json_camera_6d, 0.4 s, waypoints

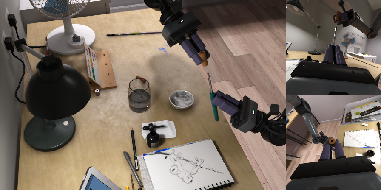R 159 -102 854, 56 82 -12, -82 53 -22, 16. L 221 9 931, -86 -50 -11, 32 -68 66, 12. Base. Camera 799, -1 -70 -71
{"right": {"position": [0.159, -0.102, 0.854], "rotation": [0.119, -0.219, -0.968, -0.821, 0.527, -0.220], "gripper": 0.016}, "left": {"position": [0.221, 0.009, 0.931], "rotation": [0.405, -0.536, -0.740, 0.315, -0.678, 0.664], "gripper": 0.012}, "base": [0.000, 0.000, 0.000]}

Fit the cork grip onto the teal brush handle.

{"right": {"position": [0.186, -0.075, 0.872], "rotation": [0.307, -0.280, -0.909, -0.664, 0.621, -0.416], "gripper": 0.000}, "left": {"position": [0.242, 0.024, 0.950], "rotation": [0.460, -0.542, -0.703, 0.214, -0.701, 0.680], "gripper": 0.000}, "base": [0.000, 0.000, 0.000]}
